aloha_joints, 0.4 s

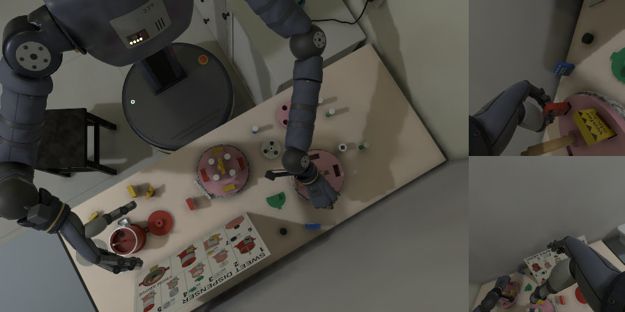R joints 38 47 3 125 65 -90 88, 517 -247 461, 30 79 -54, 87 -45 -18, 96, tips 15 -12 123, 21 106 124, 4 106 125, -13 107 122, -28 104 102. L joints 53 25 -69 70 8 -61 27, 700 218 89, 21 55 -81, -94 33 -3, 11, tips 15 -34 124, 23 -60 125, 6 -60 125, -10 -42 56, -22 -42 51. Torso joints 684. Camera 571 -38 1201, -11 7 -99, 53 85 0
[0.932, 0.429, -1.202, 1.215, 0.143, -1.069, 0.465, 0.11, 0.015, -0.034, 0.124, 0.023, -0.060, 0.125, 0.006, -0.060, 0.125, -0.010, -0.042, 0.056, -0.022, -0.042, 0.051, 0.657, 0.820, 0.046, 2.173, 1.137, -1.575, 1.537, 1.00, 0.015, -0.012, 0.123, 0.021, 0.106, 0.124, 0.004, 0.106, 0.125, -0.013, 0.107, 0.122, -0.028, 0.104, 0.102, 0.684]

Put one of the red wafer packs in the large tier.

[0.929, 0.419, -1.201, 1.203, 0.132, -1.073, 0.477, 0.00, 0.016, -0.043, 0.121, 0.023, -0.055, 0.123, 0.006, -0.055, 0.123, -0.010, -0.042, 0.056, -0.021, -0.041, 0.052, 0.656, 0.820, 0.047, 2.173, 1.137, -1.575, 1.536, 1.00, 0.015, -0.012, 0.123, 0.021, 0.106, 0.124, 0.004, 0.106, 0.125, -0.013, 0.107, 0.122, -0.028, 0.104, 0.102, 0.684]
